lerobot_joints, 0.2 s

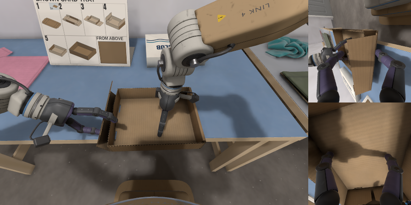R joints 122 -5 -122 95 -49 24 25, 376 -34 815, 1 7 -100, -97 23 0, 126, tips 0 -75 146, 0 74 146. L joints 107 69 -108 136 -35 16 75, 296 147 883, 2 -77 -64, -2 64 -77, 79, tips 0 48 146, 0 -48 147. Torso joints 374. Base. Head 0 52. Camera 109 3 1236, 62 0 -79, 0 -100 0
{"right_j1.pos": 122.1, "right_j2.pos": -4.7, "right_j3.pos": -122.0, "right_j4.pos": 95.2, "right_j5.pos": -49.2, "right_j6.pos": 23.5, "right_j7.pos": 25.0, "right_grip.pos": 100, "right_thumb_x.pos": 0.0, "right_thumb_y.pos": -75.4, "right_thumb_z.pos": 145.7, "right_index_x.pos": 0.0, "right_index_y.pos": 74.0, "right_index_z.pos": 146.1, "left_j1.pos": 107.0, "left_j2.pos": 68.8, "left_j3.pos": -107.9, "left_j4.pos": 135.8, "left_j5.pos": -35.0, "left_j6.pos": 16.3, "left_j7.pos": 74.8, "left_grip.pos": 62, "left_thumb_x.pos": 0.0, "left_thumb_y.pos": 47.5, "left_thumb_z.pos": 145.9, "left_index_x.pos": 0.0, "left_index_y.pos": -47.8, "left_index_z.pos": 146.8, "t1.pos": 374.1, "forward.pos": 0.0, "left.pos": 0.0, "turn_left.pos": 0.0, "pan.pos": 0.1, "tilt.pos": 51.9}

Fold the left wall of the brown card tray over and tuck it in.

{"right_j1.pos": 121.1, "right_j2.pos": -4.8, "right_j3.pos": -122.5, "right_j4.pos": 94.7, "right_j5.pos": -48.7, "right_j6.pos": 23.7, "right_j7.pos": 24.2, "right_grip.pos": 93, "right_thumb_x.pos": 0.0, "right_thumb_y.pos": -66.4, "right_thumb_z.pos": 149.7, "right_index_x.pos": 0.0, "right_index_y.pos": 68.8, "right_index_z.pos": 147.9, "left_j1.pos": 108.3, "left_j2.pos": 65.5, "left_j3.pos": -106.9, "left_j4.pos": 135.0, "left_j5.pos": -36.4, "left_j6.pos": 15.3, "left_j7.pos": 77.6, "left_grip.pos": 59, "left_thumb_x.pos": 0.0, "left_thumb_y.pos": 43.5, "left_thumb_z.pos": 146.0, "left_index_x.pos": 0.0, "left_index_y.pos": -48.2, "left_index_z.pos": 146.8, "t1.pos": 373.7, "forward.pos": -0.2, "left.pos": 0.0, "turn_left.pos": 0.0, "pan.pos": 0.1, "tilt.pos": 51.9}
